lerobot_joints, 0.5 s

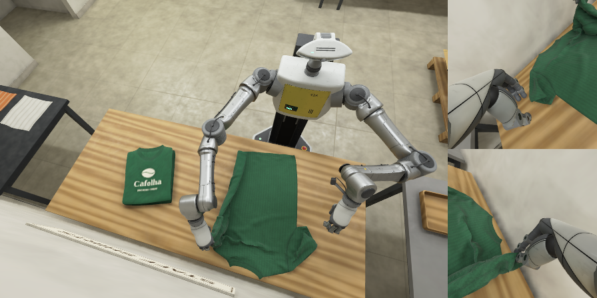R joints 82 41 -63 43 99 -55 -22, 890 -273 163, 7 5 -100, 81 58 9, 0, tips 17 43 134, 26 55 136, 3 51 134, -11 50 131. L joints 64 59 -48 117 62 -85 56, 659 207 195, -8 1 -100, -98 17 8, 36, tips 15 -26 134, 25 -77 135, 6 -79 135, -12 -80 131. Torso joints 641. Base. Camera 939 -128 1220, -42 -18 -89, -28 96 -6
{"right_j1.pos": 81.6, "right_j2.pos": 41.3, "right_j3.pos": -63.2, "right_j4.pos": 43.4, "right_j5.pos": 98.5, "right_j6.pos": -55.3, "right_j7.pos": -22.0, "right_grip.pos": 0, "right_thumb_x.pos": 17.2, "right_thumb_y.pos": 42.7, "right_thumb_z.pos": 134.5, "right_index_x.pos": 25.9, "right_index_y.pos": 55.2, "right_index_z.pos": 136.1, "right_middle_x.pos": 3.0, "right_middle_y.pos": 51.4, "right_middle_z.pos": 134.0, "right_ring_x.pos": -11.3, "right_ring_y.pos": 50.3, "right_ring_z.pos": 130.9, "left_j1.pos": 64.0, "left_j2.pos": 59.3, "left_j3.pos": -48.4, "left_j4.pos": 116.6, "left_j5.pos": 62.0, "left_j6.pos": -85.2, "left_j7.pos": 56.3, "left_grip.pos": 35, "left_thumb_x.pos": 14.6, "left_thumb_y.pos": -26.3, "left_thumb_z.pos": 133.6, "left_index_x.pos": 24.5, "left_index_y.pos": -77.5, "left_index_z.pos": 134.9, "left_middle_x.pos": 6.4, "left_middle_y.pos": -79.4, "left_middle_z.pos": 135.0, "left_ring_x.pos": -11.6, "left_ring_y.pos": -80.2, "left_ring_z.pos": 131.0, "t1.pos": 640.9, "forward.pos": 0.0, "left.pos": 0.0, "turn_left.pos": 0.0}

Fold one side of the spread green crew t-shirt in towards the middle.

{"right_j1.pos": 81.6, "right_j2.pos": 41.2, "right_j3.pos": -63.2, "right_j4.pos": 43.3, "right_j5.pos": 98.5, "right_j6.pos": -55.2, "right_j7.pos": -22.0, "right_grip.pos": 0, "right_thumb_x.pos": 23.1, "right_thumb_y.pos": 84.9, "right_thumb_z.pos": 110.6, "right_index_x.pos": 18.1, "right_index_y.pos": 28.2, "right_index_z.pos": 122.1, "right_middle_x.pos": 5.6, "right_middle_y.pos": 41.6, "right_middle_z.pos": 128.2, "right_ring_x.pos": -11.3, "right_ring_y.pos": 51.5, "right_ring_z.pos": 131.3, "left_j1.pos": 63.6, "left_j2.pos": 55.3, "left_j3.pos": -49.3, "left_j4.pos": 128.4, "left_j5.pos": 63.9, "left_j6.pos": -83.9, "left_j7.pos": 52.2, "left_grip.pos": 39, "left_thumb_x.pos": 14.1, "left_thumb_y.pos": -23.1, "left_thumb_z.pos": 134.0, "left_index_x.pos": 24.9, "left_index_y.pos": -78.8, "left_index_z.pos": 135.3, "left_middle_x.pos": 6.5, "left_middle_y.pos": -79.5, "left_middle_z.pos": 134.8, "left_ring_x.pos": -11.6, "left_ring_y.pos": -80.0, "left_ring_z.pos": 131.0, "t1.pos": 640.9, "forward.pos": 0.0, "left.pos": 0.0, "turn_left.pos": 0.0}
